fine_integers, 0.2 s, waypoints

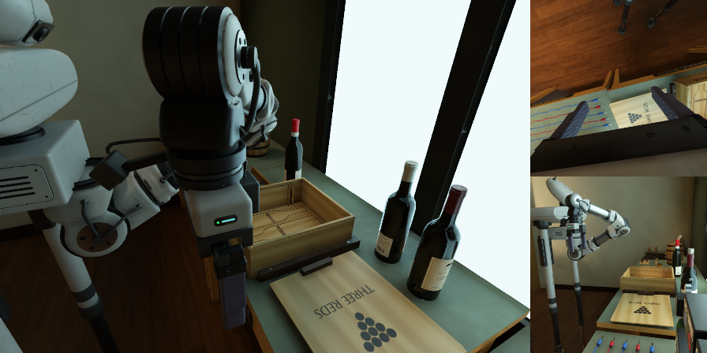R 415 -280 346, 0 0 -100, 0 100 0, 110. Base. Camera 377 -508 576, 34 83 -44, 92 -38 1
41464,-27958,34567,1,-31416,2,11000,0,0,0

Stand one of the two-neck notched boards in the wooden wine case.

41464,-27958,34567,1,-31416,2,7000,0,0,0
